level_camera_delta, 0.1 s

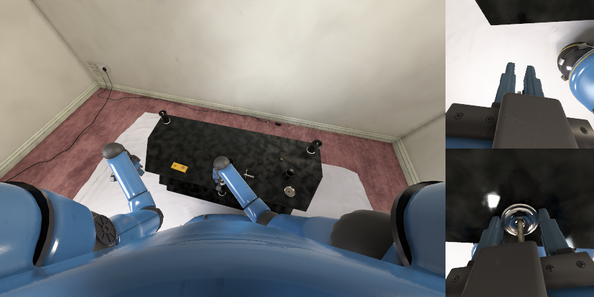R -5 861 304, 0 100 0, 100 0 2, 54. L -450 755 311, 0 100 0, 88 0 -47, 16. Base. Head 0 58. Camera 1318, 0 85 52, 100 0 0

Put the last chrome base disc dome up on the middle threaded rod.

R500501500500500500516 B500500500 E500500
